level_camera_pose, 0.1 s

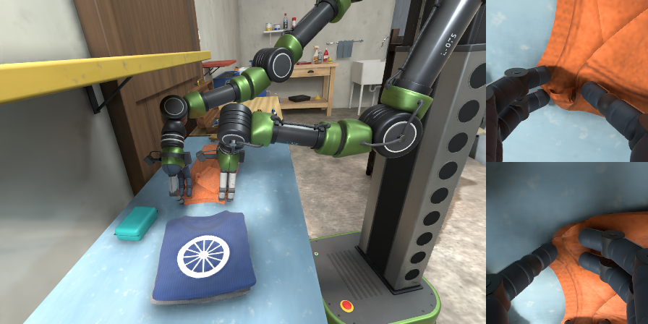R -197 370 575, 3 100 0, 8 0 100, 18, tips 0 -17 146, 12 18 146, -12 17 147. L -75 369 581, -18 98 2, -11 -4 99, 26, tips 0 21 145, 12 -22 146, -12 -22 147. Base. Camera 389, -3 43 90, 100 6 0
R451592394503600500508500600018t500500500i500500500m500500500 L481592395482598502489496599026t500500500i500500500m500500500 B500500500

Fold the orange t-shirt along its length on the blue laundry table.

R451593395503600499508500600009t500506500i500496501m500495500 L481593396482598502489496599018t500495500i500504500m500505500
